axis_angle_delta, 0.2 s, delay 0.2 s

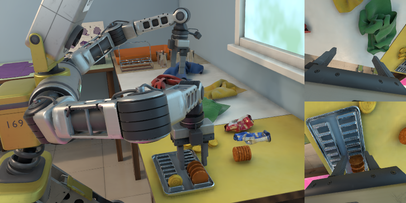R 404 -193 35, 1 -1 -100, 100 3 1, 54. L 490 309 180, -14 0 -99, 4 -100 0, 110. Base. Camera 194 -941 514, 13 93 -35, 98 -17 -7

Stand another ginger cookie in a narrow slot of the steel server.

right position: 0.1 0.1 1.3; rotation: -0.07 0.11 0.99 0.5
base: 0.0 0.0 0.0
